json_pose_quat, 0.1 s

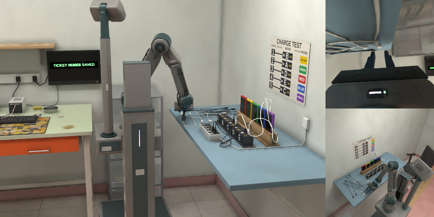R 151 -314 36, 86 -13 -50, 15 99 0, 27. Base. Camera -2159 248 670, 95 -18 -25, -19 -98 0
{"arm": {"position": [0.151, -0.314, 0.036], "rotation": [0.501, 0.064, 0.862, -0.039], "gripper": 0.027}, "base": [0.000, 0.000, 0.000]}

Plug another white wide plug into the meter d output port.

{"arm": {"position": [0.170, -0.319, 0.028], "rotation": [0.501, 0.045, 0.864, -0.028]}}
